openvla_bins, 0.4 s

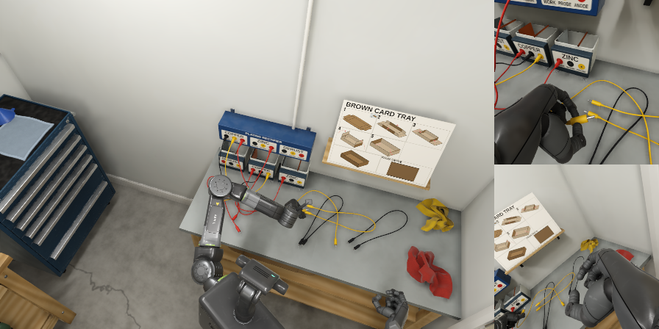R 447 426 1210, -33 -43 84, 93 -29 21, 9, tips 17 29 106, 18 64 108, 6 43 74, -10 40 66, -22 39 59. L 257 223 1689, 57 44 70, 32 66 -68, 1, tips 17 -35 106, 20 -56 108, 7 -45 63, -10 -43 56, -22 -42 51. Base. Camera 1602, -1 -59 -81

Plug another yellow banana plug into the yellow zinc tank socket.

128 128 128 128 128 128 25 128 128 128 128 128 128 128 128 128 128 128 128 128 128 128 119 113 160 111 76 64 0 128 129 129 128 127 129 128 128 128 128 128 128 128 128 128 128 128 128
